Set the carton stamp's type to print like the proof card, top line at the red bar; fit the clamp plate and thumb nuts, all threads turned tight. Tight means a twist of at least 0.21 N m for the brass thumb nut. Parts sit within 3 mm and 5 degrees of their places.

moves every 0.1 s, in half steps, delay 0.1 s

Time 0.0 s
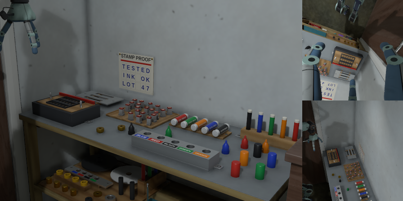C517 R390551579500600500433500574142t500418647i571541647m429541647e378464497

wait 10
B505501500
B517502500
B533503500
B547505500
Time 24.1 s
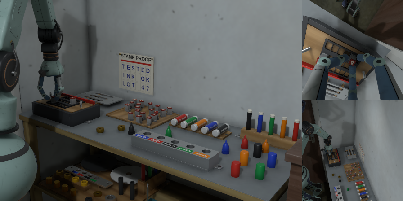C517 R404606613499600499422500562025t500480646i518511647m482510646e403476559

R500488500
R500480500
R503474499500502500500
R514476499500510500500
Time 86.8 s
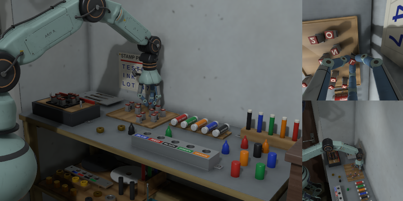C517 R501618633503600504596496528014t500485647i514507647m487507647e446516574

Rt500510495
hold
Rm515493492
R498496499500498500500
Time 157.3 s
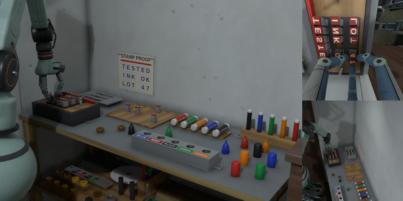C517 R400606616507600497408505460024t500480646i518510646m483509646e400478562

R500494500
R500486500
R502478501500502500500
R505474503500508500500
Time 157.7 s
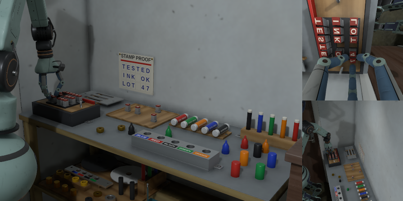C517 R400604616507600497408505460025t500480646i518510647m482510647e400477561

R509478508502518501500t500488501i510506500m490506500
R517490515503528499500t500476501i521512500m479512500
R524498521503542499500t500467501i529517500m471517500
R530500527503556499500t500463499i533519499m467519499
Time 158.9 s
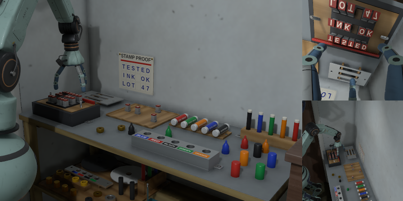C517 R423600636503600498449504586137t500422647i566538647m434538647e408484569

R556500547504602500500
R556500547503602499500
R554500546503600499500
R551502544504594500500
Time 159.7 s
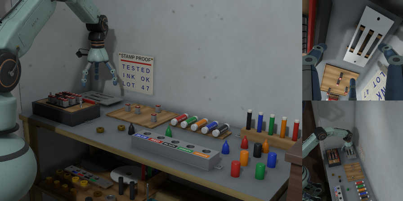C517 R445600655500600500576501565137t500423647i566538647m434538647e419500581

R524536521500546500500
R519552516500534500500
R511556509503522499500
R505548503
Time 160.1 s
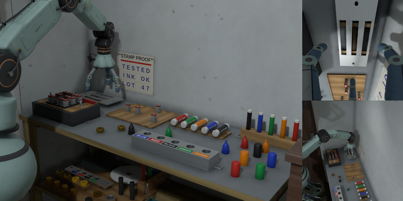C517 R450609660499600500593501537137t500423647i566538647m434538647e422509586

R500530500
hold
R499502502500500500500
hold
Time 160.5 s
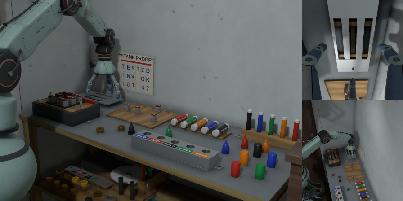C517 R450614660499600501594500535137t500423647i566538647m434538647e423512588

R500500500
R500506500
R502520501
R503530502
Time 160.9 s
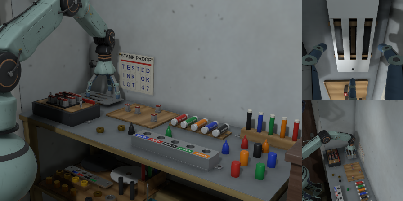C517 R450616660499600501594500535137t500423647i566538647m434538647e423512588

R502530501
R500520500
R500512500
R500508500
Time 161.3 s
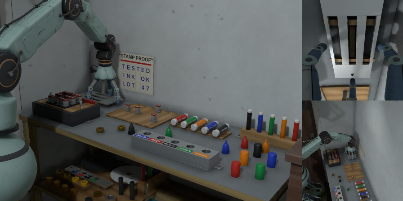C517 R451621660499600501594501535137t500423647i566538647m434538647e424516590

hold
hold
Rt500505500i496498500m505497500
hold
Rt500504500i496498500
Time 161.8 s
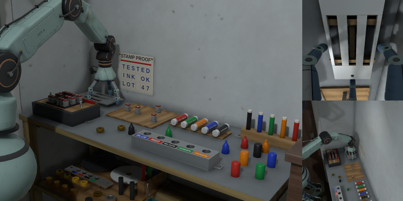C517 R451622660499600501594501535131t500426647i564537647m437536647e424516590

Rt500503500i496498500m504498500
Ri496498500m504498500
Rt500502500i496498500m504498500
Rt500503500i496497500m499500500
Rt500502501i497498501m503498501
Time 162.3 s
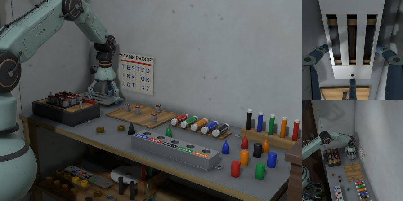C517 R451622660499600501594501535121t500430647i558534647m441534647e424516590

Rt500506501i491494501m510494501
Rt500511502i486491502m516491502
Rt500512501i485490501
hold
Rt500512501
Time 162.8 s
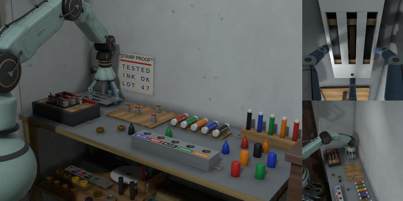C517 R451622660499600501594500535115t500431647i557534647m446531648e424516590

Ri486489501m510494500
hold
R500496500
R500480500
R501460498i487488501m510494501
R499436497
R497418493
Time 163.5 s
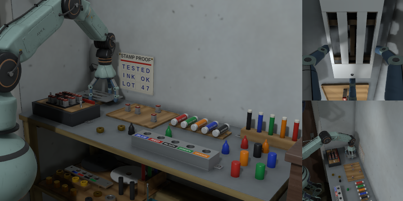C517 R451618660499600500594500535115t500431647i557534647m446531647e423514589

R490420482
R481436465i487487501
R473462447499498502500
R468484432
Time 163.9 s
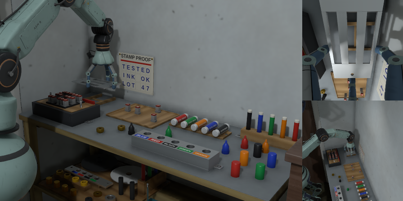C517 R448602656500600501594500535115t500431647i557533647m446531647e421502582

R461496421
R456498413
R453498407500498500500
R453498407
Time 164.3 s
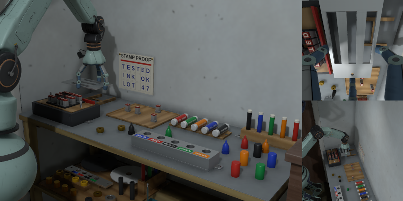C517 R440600639499600501593500536115t500431647i557533647m446531647e417489571

R454498410499498502500t501512501i487486501m508495500
R457498416
R462498426
R468500437t501512502m507495501
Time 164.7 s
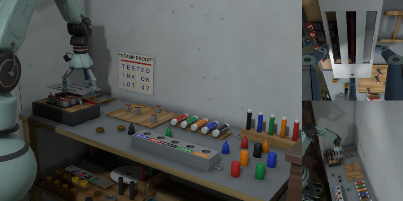C517 R430600620500600501593500537115t500430647i558532647m447530647e412478559

R477504456
R487508471
R494508487t501513501m506496500
R498506496t501513501
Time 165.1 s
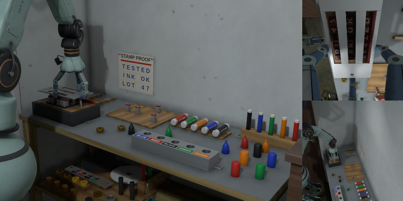C517 R425601609500600500593500537115t500430647i558532647m447530647e409475553

Rt501513501
Rt501512502m505496501
Rt501512502
Rt501512502
Rt502513501
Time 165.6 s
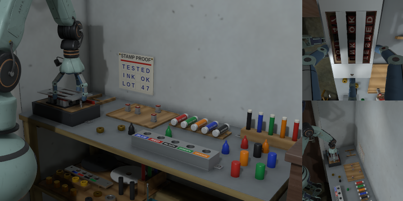C517 R425602609499600500593501537116t500430647i558532647m446530647e410475553

R503502499503500502500t502513501
R504504498505500503500t502513501
R504504498t502512501
R500504500t502512501
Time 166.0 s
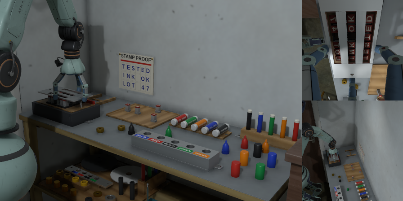C517 R425603609498600502593501537116t500430647i558532647m446530647e410475553

R497506501t502512501m505496500
R500506500t502513502
R500506500t502513502
R500508500t502513502
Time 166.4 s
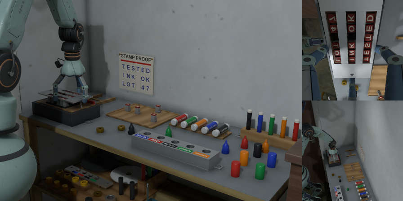C517 R425604609498600502593501537116t500430647i558532647m446530647e410475554

R498508499502500501500t502512502
R498508499503500499500t502512502
R500508500507500497500t502513501
R500508500508500495500t502513501
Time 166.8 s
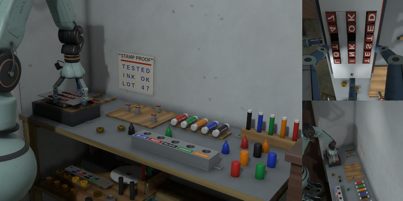C517 R425606609499600503593500537116t500430647i558532647m446530647e411476555

R499506497508500495500t502513501
R498506499508500495500t502512502
R498504499508500495500t502512502
R498504499t502512502
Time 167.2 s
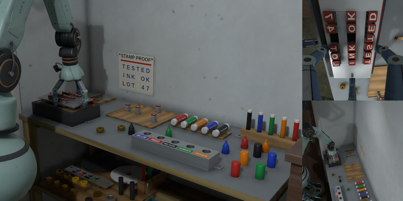C517 R425608609503600509593494537116t500430647i558532647m446530647e410475554

Rt502513501m504496501
Rt502513501
Rt502513501
Rt502512501i488487501
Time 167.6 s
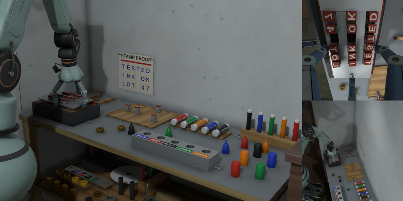C517 R425609609504599510593493537116t500430647i558532647m445529647e410475554

Rt502512501
Rt502512501
Rt502513502
Rt502513502
Rt501508501i492492501m503498500
Rt500502500i498498500m501500500
Rt500498500i501501500m499501500
